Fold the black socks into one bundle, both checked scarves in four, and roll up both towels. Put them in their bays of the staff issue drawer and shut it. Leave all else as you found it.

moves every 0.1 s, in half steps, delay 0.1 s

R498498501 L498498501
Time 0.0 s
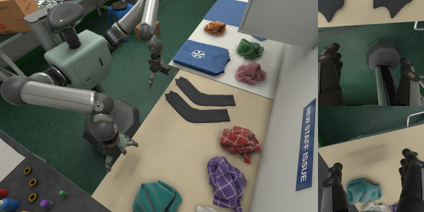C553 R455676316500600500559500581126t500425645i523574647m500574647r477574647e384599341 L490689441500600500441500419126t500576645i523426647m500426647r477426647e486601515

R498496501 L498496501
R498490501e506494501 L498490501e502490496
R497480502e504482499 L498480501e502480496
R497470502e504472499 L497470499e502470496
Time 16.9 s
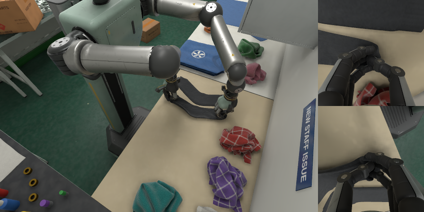C553 R510698411500600500442500582000t500498640i523499642m500514647r477500642e501581351 L580697380500600500600500498000t500503640i523500643m500486647r477501642e552592442

R501500497i500499499r500497499 L496498500r500502500
R503484496t500512493 L492482502
R505464497m500483494 L491466505m500517494
R506454499i500499500m500482493 L493456508t500488493
R505454502 L493456508t500488493i500503499m500518494e502472508
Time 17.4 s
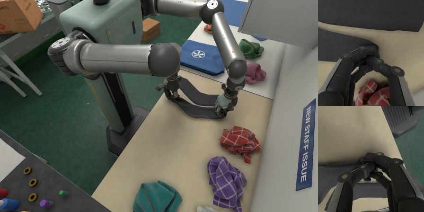C553 R511693410500600500443500582000t500499640i523498641m500514648r477497642e501579351 L579692380500600500600500498000t500501640i523501643m500486647r477502642e553590443

R505460504504500498500 L497462506e499472503
R506462508505500497500t500511494 L499464507t500487493
R506464511507500496500i500499500 L500466509r500501500
R507464514507500496500r500499500 L501464511i500502499m500519493r500502500
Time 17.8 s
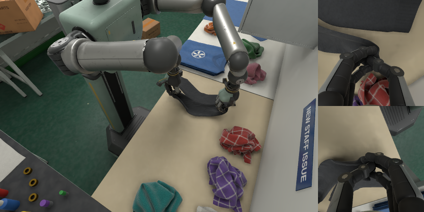C553 R513684411502600502442499582000t500500640i523498642m500514648r477497641e499573348 L578684382500600500600500498000t500501640i523503642m500486648r477502642e554583446

R509468518507500496500t500512494m500481493 L505466513
R511468521507500496500 L503470514t500487492r500502499
R511470526505500497500t500512493i500499500r500499500e498484505 L504470516i500502499m500520492
R512472527505500497500m500480493r500498500e499486507 L507470517
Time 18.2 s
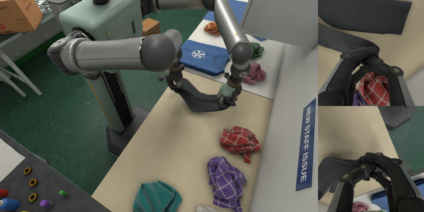C553 R515677416504600508442496582000t500500640i523497642m500515648r477496642e498570346 L580677385500600500600500498000t500500640i523504642m500486648r477504642e555579450

R514476531507500496500t500512493i500498500e500492509 L508472519
R515480528507500496500m500479492 L505478518i500501500
R508486516t500513493 L503486510
Rt500513492r500499499
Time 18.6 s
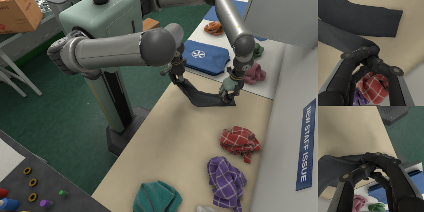C553 R519672422506599512442494581000t500501640i523496642m500515649r477495642e498567349 L582672389500600500600500498000t500500640i523505641m500486648r477504642e555575454

Ri500499499m500478491
Rt500513492r500499499
Rr500499500
hold
R496500500 L496498500
L494496501
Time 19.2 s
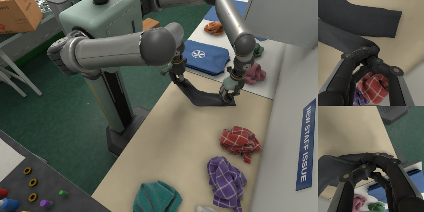C553 R519672422506599512442494581000t500501641i523495641m500515649r477494641e498567349 L582672389500600500600500498000t500500640i523505642m500486648r477504642e555575454

R496498500
hold
R497498499
hold
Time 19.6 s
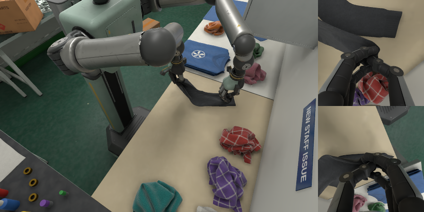C553 R518672422506599512442494581000t500501641i523495641m500515649r477494641e498567349 L581672389500600500600500498000t500500640i523505642m500486648r477504642e555575454

R499502503 L499502503
R501512511502500499500 L504512512
R505520518504500498500 L508520519
R508522523 L508522520
R507522521501500497500 L508522520
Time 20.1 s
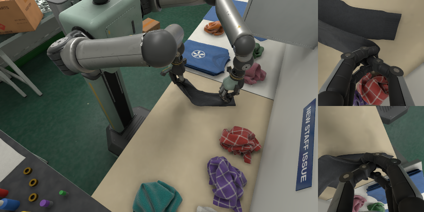C553 R519675424507599513442493581000t500501641i523495641m500515649r477494641e499569350 L583674391500600500600500498000t500500640i523505642m500486648r477504642e556576456

R506522520503500496500 L507520521
R506520520504500498500 L506518520
R505518518504500498500 L508520519
R505518518505500497500 L508520519
